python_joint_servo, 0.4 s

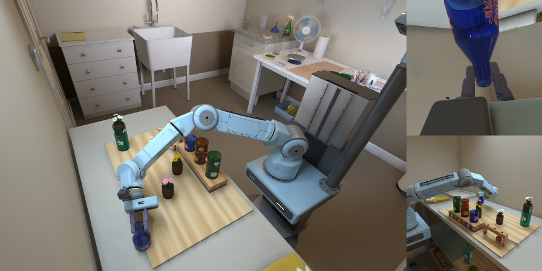R joints 30 68 36 63 26 72 45, 755 15 100, 27 91 -31, -96 27 -1, 26. Torso joints 442. Base. Camera 790 405 762, -44 -65 -62, -85 52 6
arm.servo_j([0.524, 1.193, 0.632, 1.096, 0.446, 1.255, 0.777])
arm.gripper.move(0.026)
torso.move(0.442)
base.move(0.000, 0.000, 0.000)

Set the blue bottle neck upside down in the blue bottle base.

arm.servo_j([0.516, 1.106, 0.577, 1.110, 0.412, 1.269, 0.856])
arm.gripper.move(0.020)
